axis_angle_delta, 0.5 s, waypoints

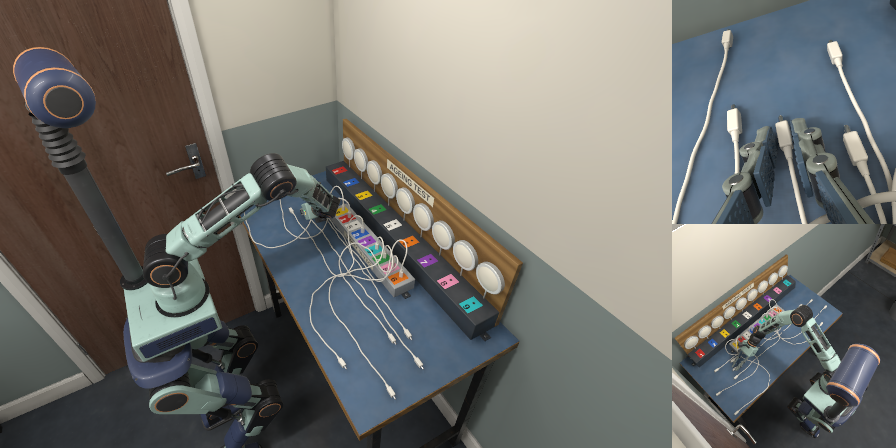R 544 296 22, 1 78 -63, 100 -2 -1, 17. Base. Camera 117 -855 1024, 32 67 -66, 89 -46 -4

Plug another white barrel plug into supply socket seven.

position: 0.0 0.0 -0.1; rotation: -0.52 0.76 -0.39 0.1; gripper: 0.0
base: 0.0 0.0 0.0
